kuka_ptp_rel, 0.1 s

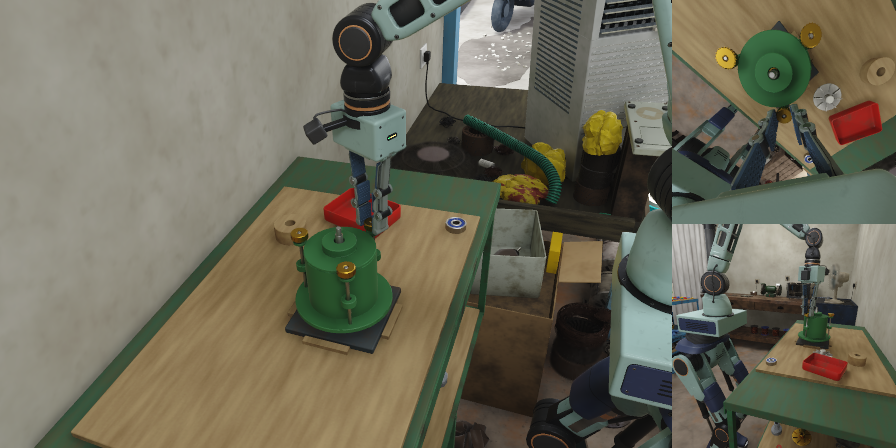R joints -21 15 -19 108 6 58 -63, 465 35 175, 0 0 -100, 89 -46 0, 24. Torso joints 375. Base. Camera 203 735 683, 35 -75 -57, -92 -37 -7

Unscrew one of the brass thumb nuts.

PTP_REL {A1 1.87, A2 -0.13, A3 2.02, A4 0.01, A5 -0.57, A6 -0.05, A7 -12.05}
GRIP(12.6)
